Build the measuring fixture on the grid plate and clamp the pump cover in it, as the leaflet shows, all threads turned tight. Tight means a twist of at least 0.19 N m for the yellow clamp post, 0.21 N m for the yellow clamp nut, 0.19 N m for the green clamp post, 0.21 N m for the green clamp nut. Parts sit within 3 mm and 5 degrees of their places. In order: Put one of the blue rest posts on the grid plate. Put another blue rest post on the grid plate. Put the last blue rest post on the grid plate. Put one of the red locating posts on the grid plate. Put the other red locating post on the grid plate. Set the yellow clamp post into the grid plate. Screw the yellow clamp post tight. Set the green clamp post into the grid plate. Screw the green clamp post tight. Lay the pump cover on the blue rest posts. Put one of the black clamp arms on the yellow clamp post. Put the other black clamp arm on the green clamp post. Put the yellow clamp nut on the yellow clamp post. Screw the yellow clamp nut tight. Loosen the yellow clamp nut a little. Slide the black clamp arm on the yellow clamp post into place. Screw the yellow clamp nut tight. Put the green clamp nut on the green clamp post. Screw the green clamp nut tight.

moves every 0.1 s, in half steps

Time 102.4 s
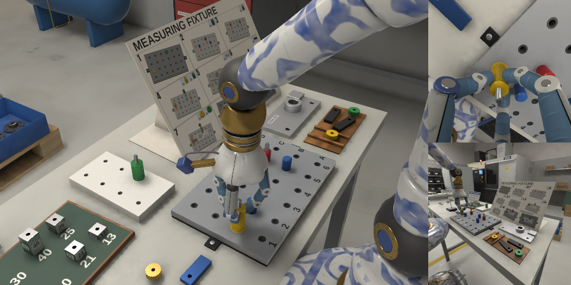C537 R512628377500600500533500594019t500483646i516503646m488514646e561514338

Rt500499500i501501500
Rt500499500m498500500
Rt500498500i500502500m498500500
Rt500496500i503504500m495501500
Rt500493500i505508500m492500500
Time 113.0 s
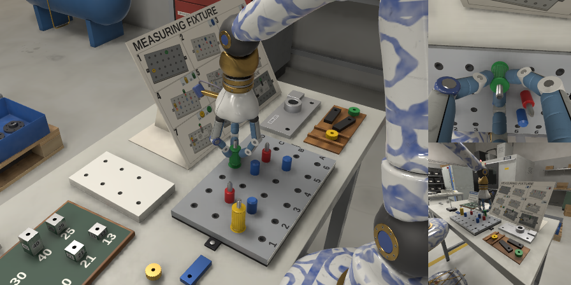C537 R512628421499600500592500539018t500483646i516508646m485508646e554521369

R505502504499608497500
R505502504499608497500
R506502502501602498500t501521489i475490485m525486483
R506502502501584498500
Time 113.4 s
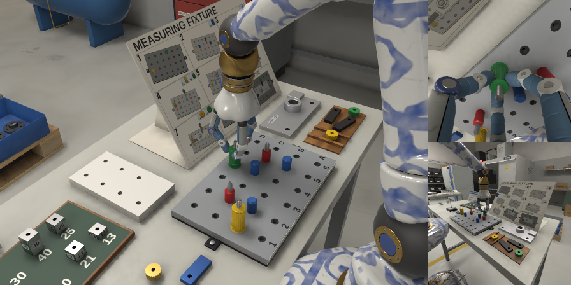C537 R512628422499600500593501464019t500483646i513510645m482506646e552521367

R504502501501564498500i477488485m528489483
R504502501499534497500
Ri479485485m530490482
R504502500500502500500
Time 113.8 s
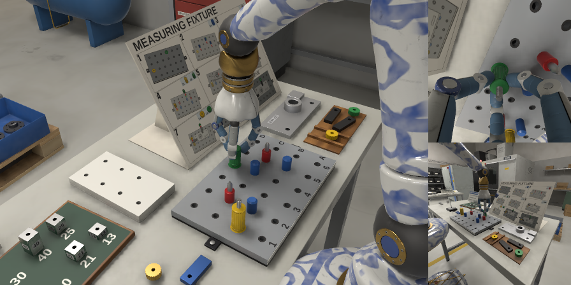C537 R512628422500600500579500438019t500484646i512511645m482505646e551521367

hold
Ri479485485m530491482
R500500500500500500500
Rt500520489i480484485m530492482
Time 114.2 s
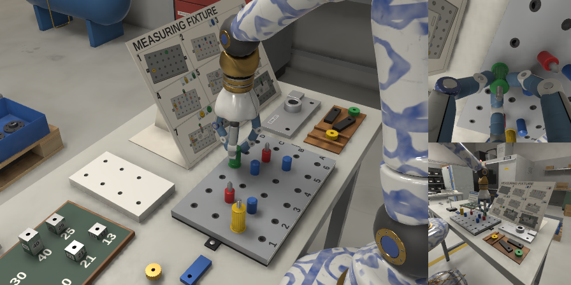C537 R512628422499600500578501437019t500484646i513510645m482506646e551521367

hold
R502500501
R500500500500500500500
hold
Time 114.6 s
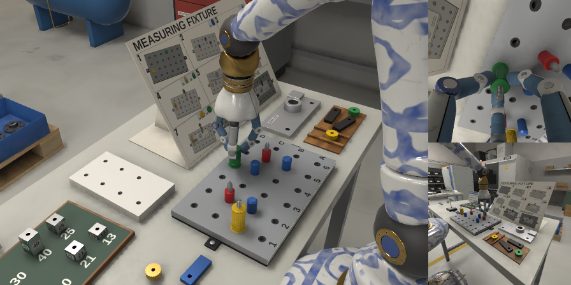C537 R512628422499600500577501437019t500484646i514510646m483507646e551521367

Ri479483485m530491482
hold
Rt500518490i479484486m528489483
R504500501500496500500t500509496i489492494m514495493
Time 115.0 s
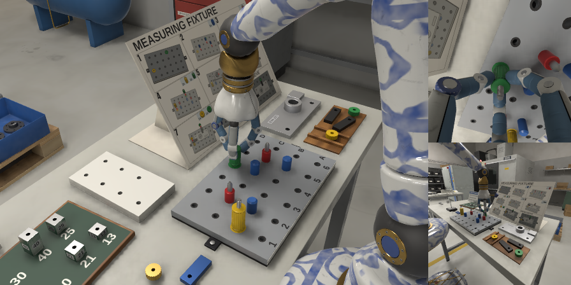C537 R512628422499600500577501437019t500484646i515508646m484509646e551521367

R506502502499492497500t500499500i499501500m499499500
R506502500499482497500i500502500m499499500
R503502499501474498500t500499500i501502500m499500500
R501502498500448500500t500499500i502502500m499501500
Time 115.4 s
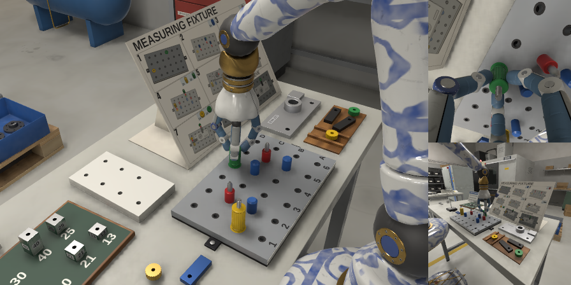C537 R512628422500600500584500446023t500481647i516510646m481508647e551521367

R501502498500416500500t500498500i503502500m498502500
R502502501500396500500t500495499i504502500m497503499
R500500500500390500500t500495499m498503499
R500500500499390502500t500496500m499502500
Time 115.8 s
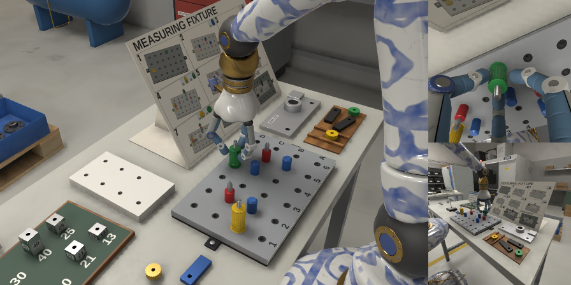C537 R513628422500600500599500513031t500476646i519512646m479511646e553521368

R500500500499388502500t500499501i502500501
R500498500501388503500
R500498500501388503500e517502511
R501500498500390500500
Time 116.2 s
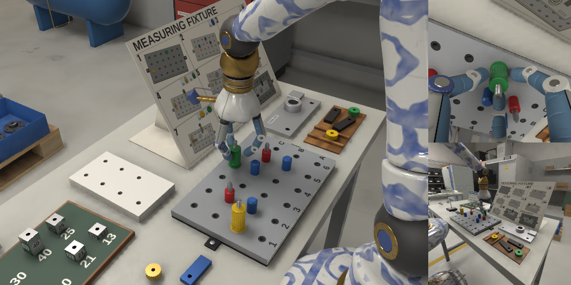C537 R512628422500600500558500581033t500475647i521512647m478512647e556521370

R500500500500388500500
R498498499499388502500
R500498500499388502500
R502500501501388503500
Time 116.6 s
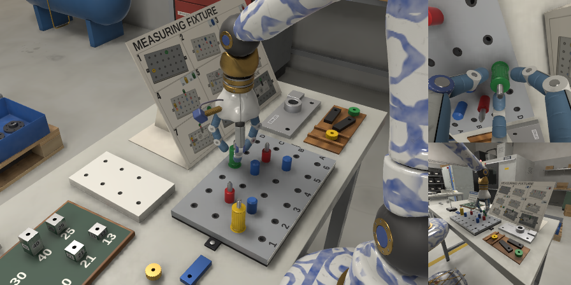C537 R513628421500600500491500600033t500475647i521512647m478512647e558522372

R500500500501388503500e519504513
R500500500500390500500
R500500500500390500500
R500500500502388501500
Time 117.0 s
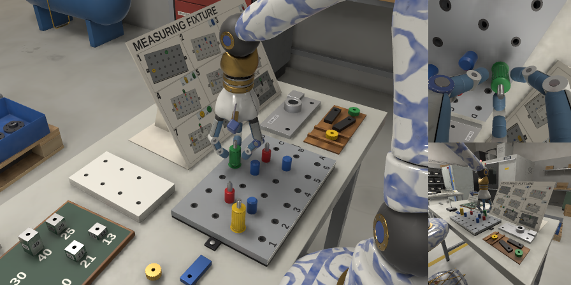C537 R513628422500600500415500552033t500475647i521512647m478512647e562523374

R500500500501390503500
R500500500499390502500e525510520
R500498500500390500500
R500498500502388501500
